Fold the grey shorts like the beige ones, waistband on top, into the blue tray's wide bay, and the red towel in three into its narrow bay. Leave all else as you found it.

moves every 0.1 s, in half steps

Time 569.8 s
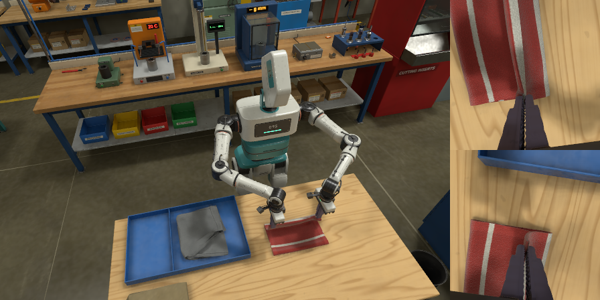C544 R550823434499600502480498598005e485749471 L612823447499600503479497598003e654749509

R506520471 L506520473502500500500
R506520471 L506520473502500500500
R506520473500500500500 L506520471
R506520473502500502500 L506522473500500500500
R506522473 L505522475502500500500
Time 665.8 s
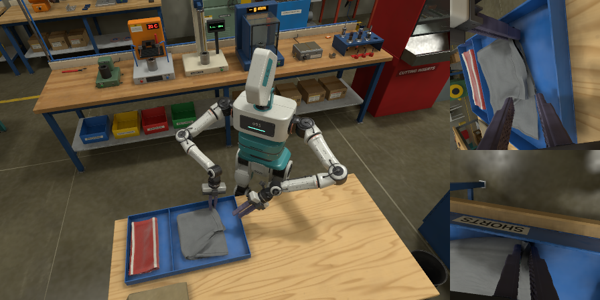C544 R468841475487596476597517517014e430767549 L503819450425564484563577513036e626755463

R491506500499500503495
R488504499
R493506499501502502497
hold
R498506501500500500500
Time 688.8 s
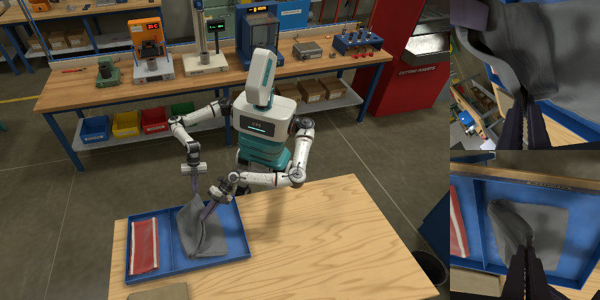C544 R450793466498591458598510516004e421749560 L460801435439563452565574516007e577759463

R483486497499498494500 L480470492501506488500
R480484497498498492500 L478466491504504489500
R478484496498496492500 L476464492506504490500
R477482494499496494500 L473460491506504490500
R474480493499498494500 L470458490506504490500
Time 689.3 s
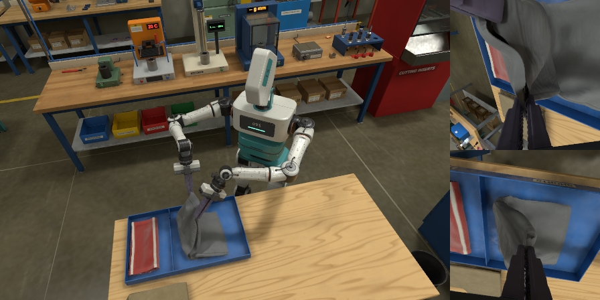C544 R444789465505590457598503519004e420748562 L453791432444571458573567516007e567750465

R472478494499498494500 L469458491505502488500
R473478496497498495500 L471458492504502489500
R483486497498498496500 L482472496502502495500
hold
L501500497
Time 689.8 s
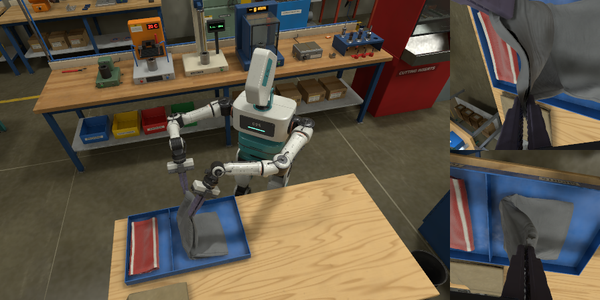C544 R440785464509590457598500521004e419747563 L448784431448576461577562517007e557743470

hold
hold
hold
hold
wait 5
R517508503 L517508503501500502500
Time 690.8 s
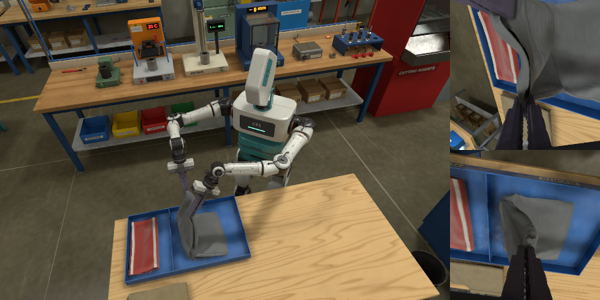C544 R440785464509590457598500521004e419747563 L449784431448575460577562517007e557743470

R533516508499502503500 L531518504499500503500
R540518509500502504500 L538524505500500504500
R539518510500502504500 L537522506500502504500
R539522510e501500497 L534524505500502504500
R539522510499500503500 L534524505499500503500e541514484
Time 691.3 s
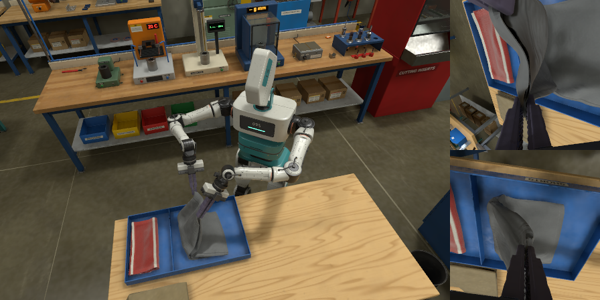C544 R451791466505590456598504519004e419749563 L459791432444573460574565516007e570748464

R536522509500502504500 L534526505499500503500e542510485
R535524507500502504500 L534526505500500504500
R533524508499502503500 L534528505
R533526508499502503500 L532528506500500500500
R533528508499502503500 L530528507
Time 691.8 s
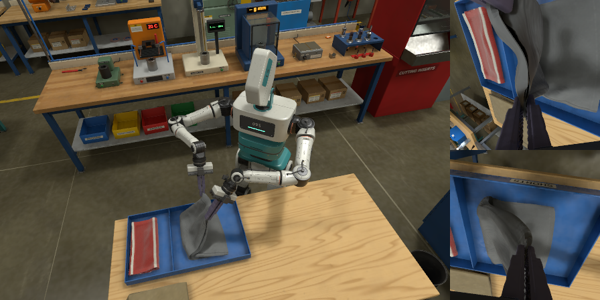C544 R460798468501590456598507517004e420751561 L468798434443571459572567516007e581753461

R532528506500500504500 L532530506
R532530506500500504500 L531530504
R530530507499502503500 L530530505
R529530508499502503500 L528532506
R528532506500502504500 L528530506
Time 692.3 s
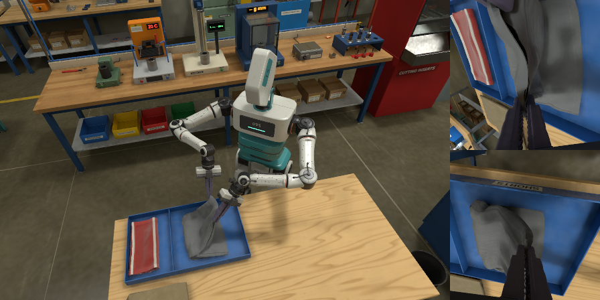C544 R468806470497589455598511516004e422755558 L476807435443571460572567516007e589757460

R528534506498502505500 L528532506
R528532506497502504500 L527532504501500497500
R528534506499502503500 L525532505502502495500
R525534505500502504500 L523532506502502495500
R525536505498502505500 L523534506502500495500
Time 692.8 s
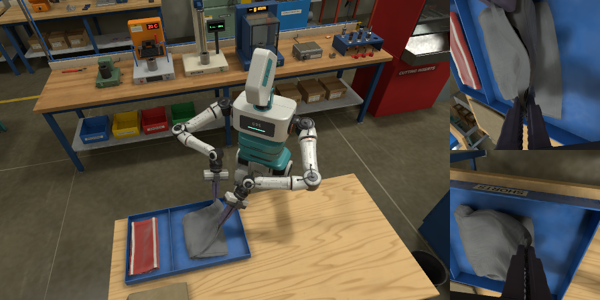C544 R476815472493589454598515514004e425760554 L483816437445573461575565516007e595761460

R525536505498502505500 L523536506502500495500
R522536507498504505500 L523536506504502494500
R521534505500502504500 L521532505
R513520503 L513520503
hold
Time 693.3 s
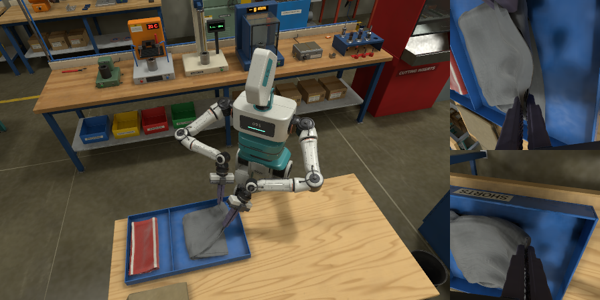C544 R481823473489588454598519512004e429765550 L488823438447576462577562516007e598764461

L500500500
hold
R500500500
R500502500499502503500 L500500500
R505510502496504506500 L505508502503500501500
R510518502495506512500 L510516502502502504500
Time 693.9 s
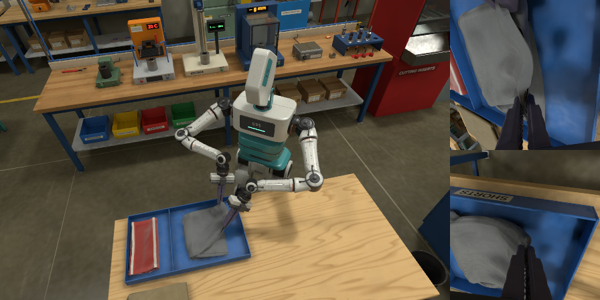C544 R481824473487587453597520511004e430766550 L488824438447576463577562517007e599764461

R513522503496508513500 L513520503502504504500
R511524504496508513500 L513522504503504505500
R509524504494508514500 L513522503503502505500
R511522504495508516500 L513520503503502505500
R513522503497508515500e532514470 L513520503503504505500
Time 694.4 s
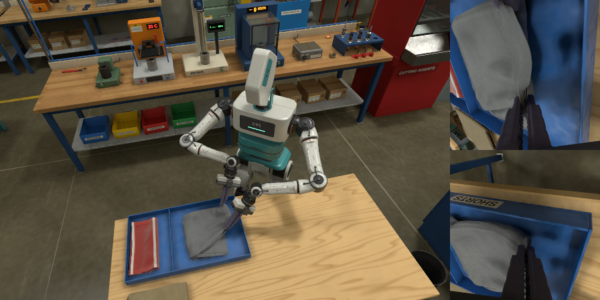C544 R484830474472582451594534502004e437771543 L491830439442574466574565516007e605768462

R513524503496508513500e531504468 L513520503503504505500
R511524504494508514500e531492464 L513522503504502503500
R509522504496506513500e532492466 L511520504502502504500
R505512502497504508500e520496478 L508512503
hold
